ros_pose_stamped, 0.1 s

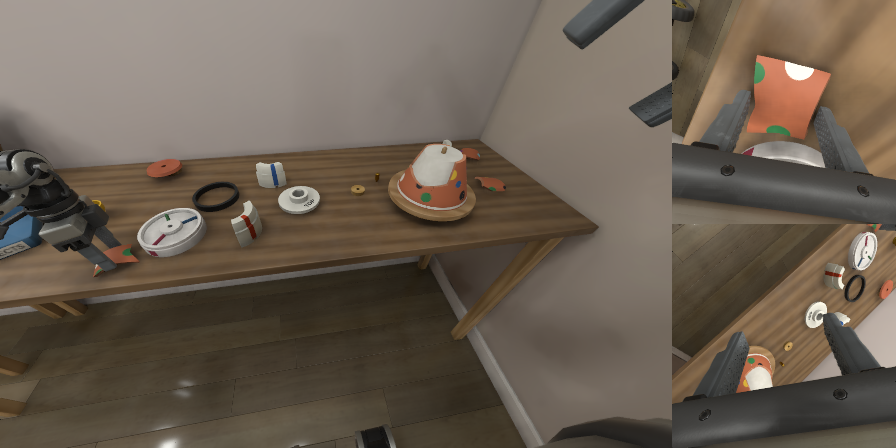R 255 -222 404, 31 43 -85, 26 82 51, 71. L 528 424 26, -4 -7 -100, 95 32 -6, 62. Base. Head -10 44. Camera 121 -14 432, 71 -13 -69, -17 -98 0
right_pose: {position: {x: 0.2554, y: -0.2218, z: 0.4043}, orientation: {x: 0.168, y: 0.947, z: 0.249, w: 0.117}}
right_gripper: {position: 0.0711}
left_pose: {position: {x: 0.5283, y: 0.4240, z: 0.0256}, orientation: {x: 0.581, y: 0.813, z: -0.038, w: 0.004}}
left_gripper: {position: 0.0615}
base: {forward: 0.0000, left: 0.0000, turn_left: 0.000}
head: {pan: -0.175, tilt: 0.768}

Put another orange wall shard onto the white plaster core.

right_pose: {position: {x: 0.2556, y: -0.2219, z: 0.4041}, orientation: {x: 0.168, y: 0.947, z: 0.249, w: 0.117}}
left_gripper: {position: 0.0575}
base: {forward: 0.0001, left: -0.0001, turn_left: 0.000}
head: {pan: -0.175, tilt: 0.767}
